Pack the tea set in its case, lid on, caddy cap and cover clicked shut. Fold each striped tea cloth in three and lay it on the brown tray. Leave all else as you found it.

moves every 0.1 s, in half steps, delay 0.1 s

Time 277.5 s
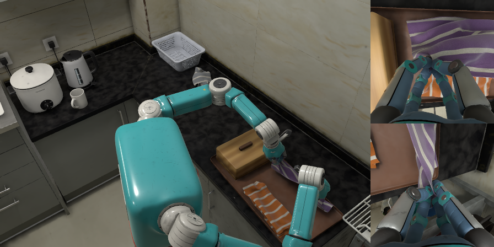C544 R604770428539588527590469469000t500498623i508500628m500506628r493500628e553759359 L576777476531595508592472473001t500507623i509500624m500492624r493500624e521726534

R496498498
hold
hold
hold
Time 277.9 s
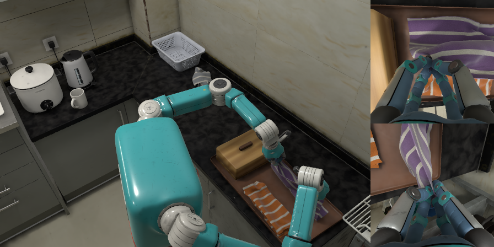C544 R604771427539588527590470469000t500498623i508500628m500506628r493500628e553760358 L575778476530595508592473473001t500507623i509500624m500492624r493500624e522726534

hold
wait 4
R505492504 L504492502
R512484507 L510484507499500497500
R519478512502498496500 L519478511500500496500
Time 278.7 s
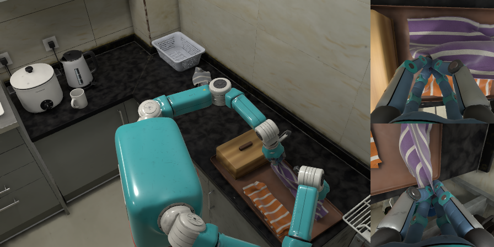C544 R604770427539588527590470469000t500498623i508500628m500506628r493500628e553759358 L576777476530595508592473473001t500507623i509500624m500492624r493500624e522726534

R524474515 L526472516502500495500
R530470517502500496500 L530468517502500495500
R531466518502500495500 L531468520502500495500
R533466519502500495500 L531468520502500495500
